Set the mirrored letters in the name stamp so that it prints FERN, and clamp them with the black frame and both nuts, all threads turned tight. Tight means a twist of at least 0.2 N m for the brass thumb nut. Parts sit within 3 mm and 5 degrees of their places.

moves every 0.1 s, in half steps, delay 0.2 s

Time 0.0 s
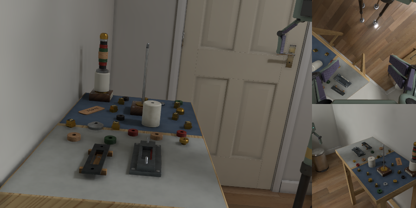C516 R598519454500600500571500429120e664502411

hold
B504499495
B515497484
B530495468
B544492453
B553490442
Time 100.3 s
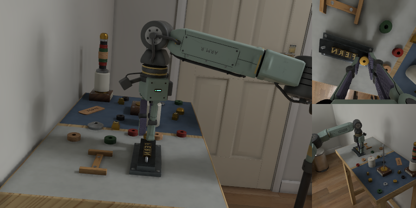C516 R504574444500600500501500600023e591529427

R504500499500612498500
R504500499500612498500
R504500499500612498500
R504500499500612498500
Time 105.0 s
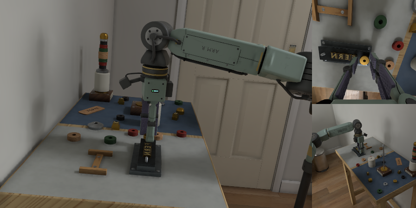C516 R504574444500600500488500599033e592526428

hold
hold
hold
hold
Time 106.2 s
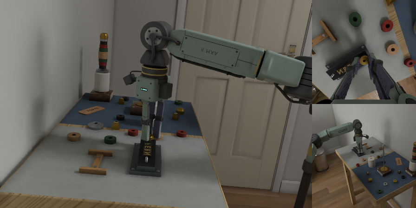C516 R504574444500600500564500577023e591529427

R502498500500598500500
R502498500500598500500
R502498500500596500500
R504498501500584500500
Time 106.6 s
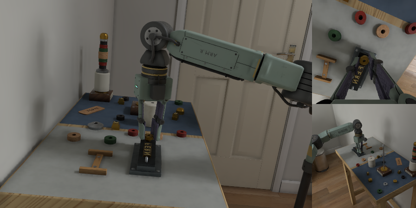C516 R504574444500600500599500517023e591531427

R504498501500566498500
R504498499500552498500
R502500499500536498500
R502500499500518500500
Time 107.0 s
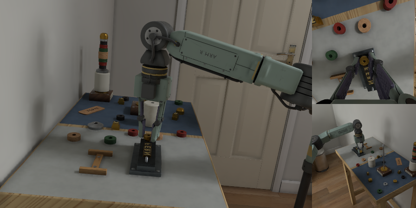C516 R504574444500600500594500466023e591532427

hold
hold
R500500498500534500500
R500500498500566500500
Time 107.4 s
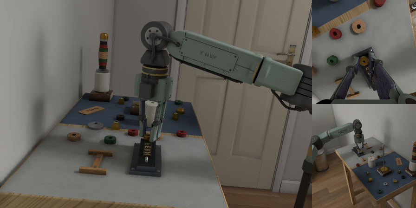C516 R504574444500600500591500459023e591533427

R500500498500580500500
R500500498498580500500
R500500498498584500500
R504500499500580500500
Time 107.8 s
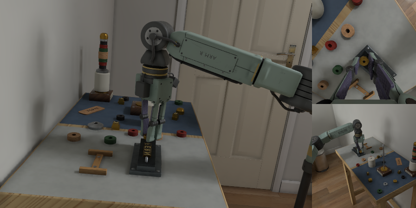C516 R504574444500600500559500419024e590534427

R502500499500572500500
R502500499500562498500
R500500498500548498500
R500500500500534500500
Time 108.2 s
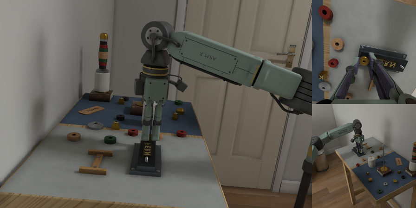C516 R504574444500600500510500401023e590535426

R500500500500520502500
hold
R500500500500504500500
hold
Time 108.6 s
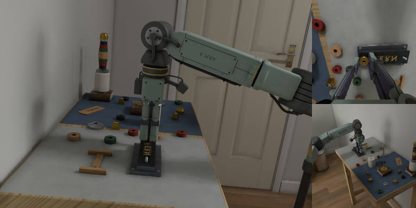C516 R504574444500600500495500400024e590535426

R500500500500502500510
R500500500500502500508
hold
hold
R500498500
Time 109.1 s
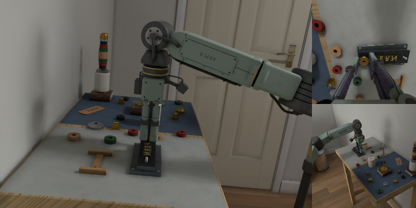C516 R504574444500600500494500400032e590535426

R500488500
R503476505500498500507
R517470529500488500500
R535472558500476500500e516472496
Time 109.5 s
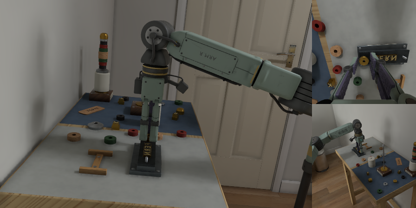C516 R504573444500600500494500400032e590534427

R549480583498464500500e524458496
R556488597500458498500e521464497
R559494602500456498500
R558498604500456498500
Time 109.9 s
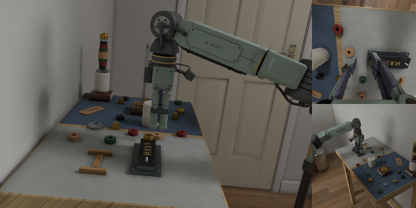C516 R512568457500600499514499401039e594527426

R550498610502452500500
R539498613502448500500e480488522
R523498613502444499500
R510498614502440499500
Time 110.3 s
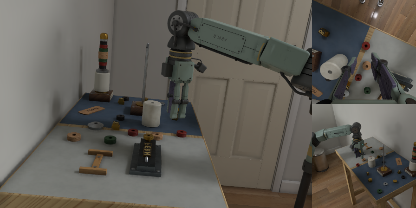C516 R523567480499600499547500412039e594523428

R497496617500436500500
R484496611500436500500e442484572
R474498611502436500500e436506574
R466500611502436500500e434516580
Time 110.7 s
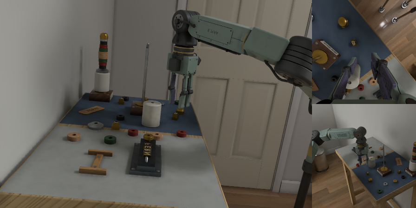C516 R524566507500600499584499445039e583518441

R461500606502436500500e442506590
R453500604500438502500
R444502599500438502500
R438506598501440502500
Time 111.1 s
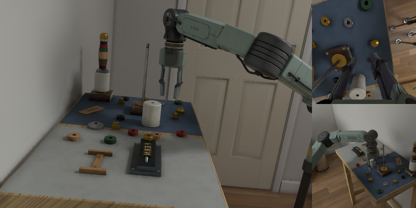C516 R516566527501600500599499484039e570519461

R436512589501444502500
R440518582500448502500
R450526566500458502500
R463532548501470502500
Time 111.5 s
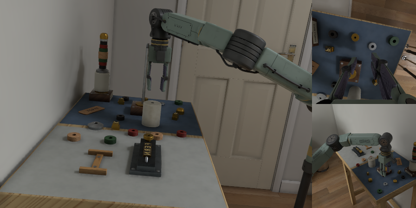C516 R502568550502600499595499531039e563521486

R477530525501482502500
R490524508
R496512499
hold
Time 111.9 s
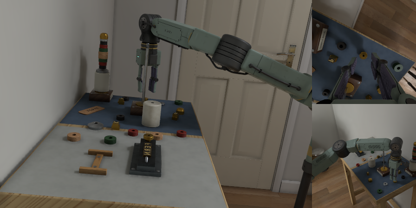C516 R497574557501600500589499545039e561525495

hold
R500500500
hold
hold
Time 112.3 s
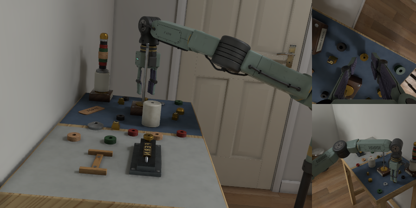C516 R497575557501600500589499545039e561526494

R500508500500500502500
R500516500
R500526498
R500530498500500500496
R500524500
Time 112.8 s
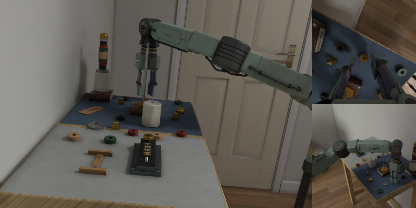C516 R497578557500600500589500545039e560527493

R500514502
R500506500
hold
hold
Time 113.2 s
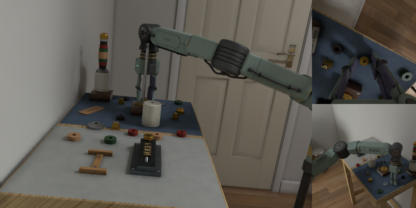C516 R497582557500600500589500545039e560528492

R500500500500500500482
hold
hold
hold
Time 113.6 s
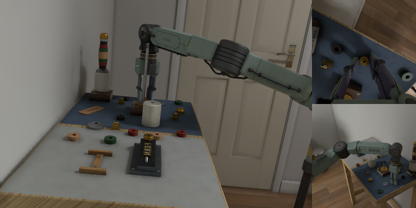C516 R497582557500600500589500545025e560528492

R502500500500500500492
hold
R500500500
hold
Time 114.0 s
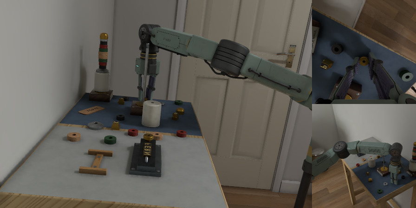C516 R497582557500600500589500545023e560528492

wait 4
R502500500
hold
hold
hold
R500486500
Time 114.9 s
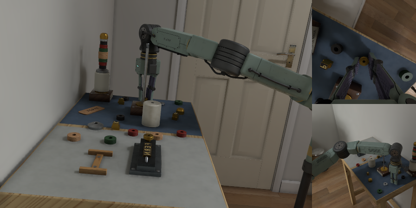C516 R497582557500600500589500545023e560528492

R503472497500498500500
R517452484500486500500
R529440466500472500500
R549446446500458500500
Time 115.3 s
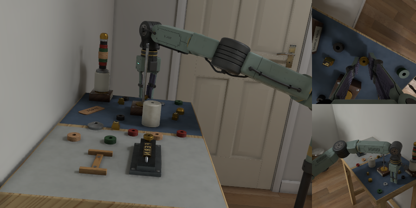C516 R499574554499600500586501551023e561525490

R566460428500444498500e528468400
R575474418500436498500e529490388
R575482418500434498500e532500392
R575490418499432496500e542494399
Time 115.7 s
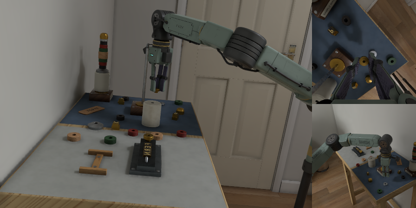C516 R511567541499600500563501578023e567518470

R575496416499430496500e546504402
R566498410500428498500e553502406
R553498406500424498500e560498412
R539498403500418498500e553510421
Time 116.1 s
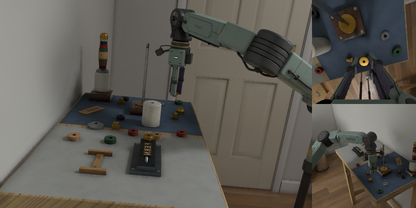C516 R527565523499600500517500599023e577518449

R523500403500418498500e552510433
R501500399500416498500e555496446
R486498400499414498500
R474498400498414500500e541496467
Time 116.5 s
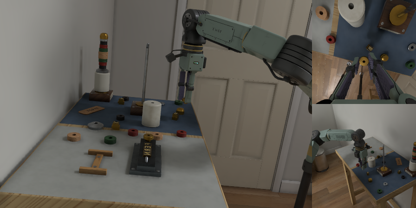C516 R532565502499600500458499591023e590518434

R465500402500418500500e524518471
R460500405500420500500e518514478
R456500404500418500500e518498486
R458498405498418501500e517492492
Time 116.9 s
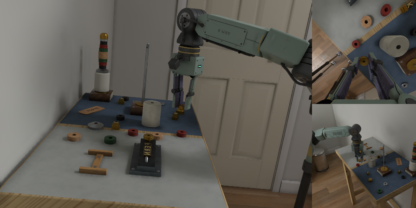C516 R526565481500600501413500549023e597520428

R459500403498418501500e514490495
R461500403498420500500
R464500400500418500500
R468502401500418502500
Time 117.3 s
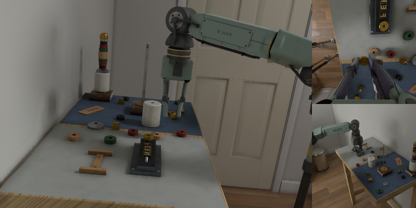C516 R517565461501600500400501490023e599518427

R469502401498420501500
R471502402498420500500
R471504402498422500500
R473508402500424502500
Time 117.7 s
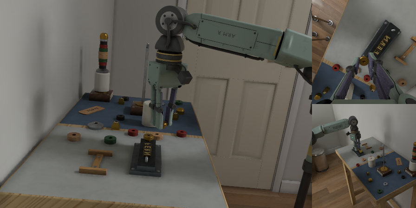C516 R510565436501600501429501429023e599518427

R476510409500428502500
R480512425498440500500
R483514446498454500500
R488518468498472501500
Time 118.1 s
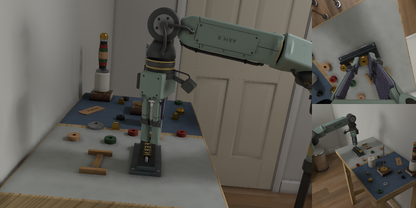C516 R505568418501600501472501404023e594521429

R493518486500488502500
R499512498
R500504500500500500500
hold
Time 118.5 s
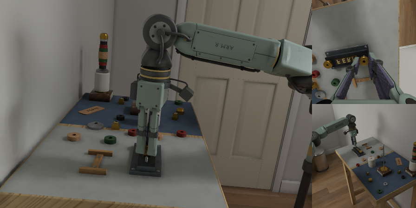C516 R504571415500600501481501402023e592523429

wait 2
R500504502
R500508502
R500510502
R500510500
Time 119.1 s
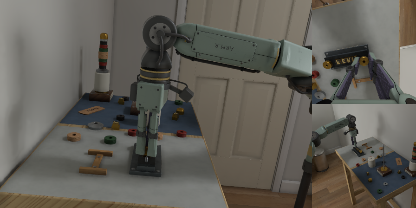C516 R504571415500600500481500402023e592523429

R500510500
R500510500
R500506500
R500504500
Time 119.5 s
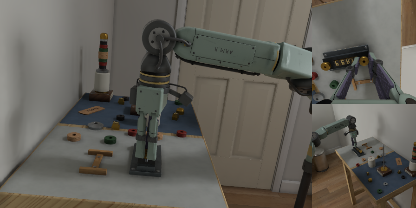C516 R504574415500600501481500402023e593524428

hold
hold
R500502500500546500500
R500502500500592500500
R500502502500612500500
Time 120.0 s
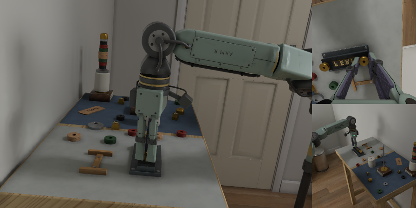C516 R504574415500600501477500403023e593524428

R500502502500614500500
R500502502500614500500
R501502502500612500500
R501502502500614500500
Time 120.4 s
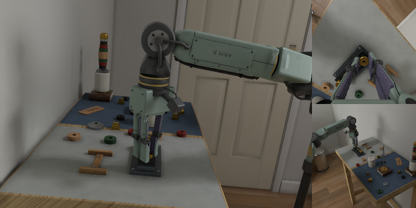C516 R504574415500600500413500450023e592526428

R501502502500616500500
R501502502500614500500
R501502502500614498500
R501502502500612498500
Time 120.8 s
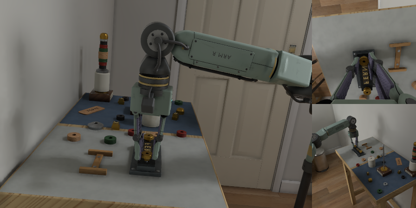C516 R504574415500600500405500531023e592528427

R501500502500614498500
R502500500500614498500
R502500500500612500500
R502500500500614500500
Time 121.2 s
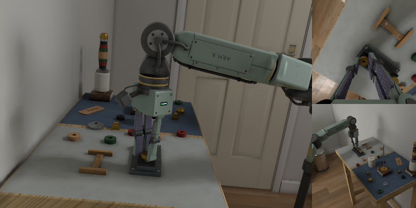C516 R504574415500600499458501591023e592529427

R502500500500612498500
R502500500500616498500
R502500500500616500500
R502500500500614500500
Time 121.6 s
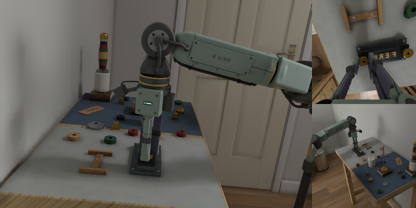C516 R504574415500600499549501587023e592531426

R502500500500612500500
R502500500500612500500
R502500500500614500500
R502500500500614500500
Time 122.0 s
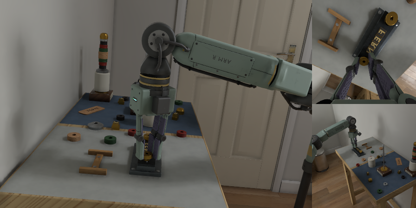C516 R504574415499600500595501532023e592532426

R502500500500616500500
R502500500500614500500
R502500500500612500500
R500500500500612500500
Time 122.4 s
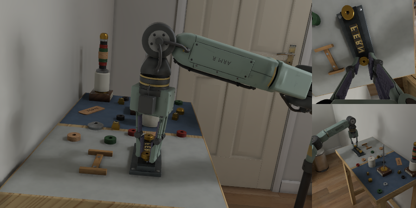C516 R504574415499600500581501442023e592533425

R500500500500606500500
R500500500500566500500
hold
R502500500500504500500
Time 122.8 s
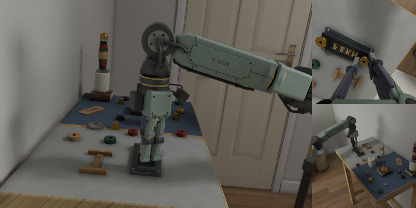C516 R504574415500600501528501404023e591534426

hold
hold
R500500500500500500510
hold
hold
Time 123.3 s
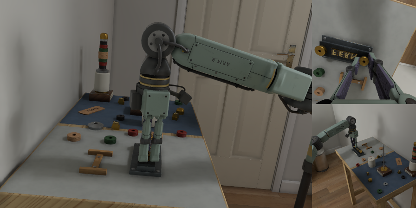C516 R504574415500600501523501403023e591534426

hold
R500500500500492500500
R500498500498454500500
R500498502498412500500
